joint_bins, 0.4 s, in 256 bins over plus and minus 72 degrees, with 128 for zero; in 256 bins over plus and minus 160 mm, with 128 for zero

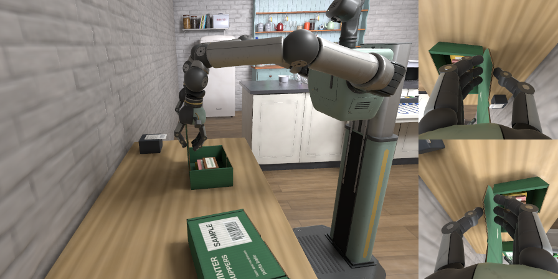R joints 112 18 -120 61 -67 29 -35, 713 -166 216, 15 14 -98, -98 15 -13, 18, tips 0 -18 144, 23 19 146, 0 17 146, -23 18 146. L joints 110 16 -118 56 -69 30 -44, 719 161 212, 13 -15 -98, 99 7 12, 18, tips 0 18 145, 23 -17 146, 0 -17 146, -23 -18 146. Torso joints 688. Base. Camera 752 1047 541, -11 -94 -34, -99 13 -3

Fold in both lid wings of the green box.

128 128 128 128 128 128 128 14 128 133 128 128 122 128 128 123 129 128 123 129 128 128 128 128 128 128 128 12 128 124 128 128 133 128 128 133 128 128 133 128 128 128 128 128
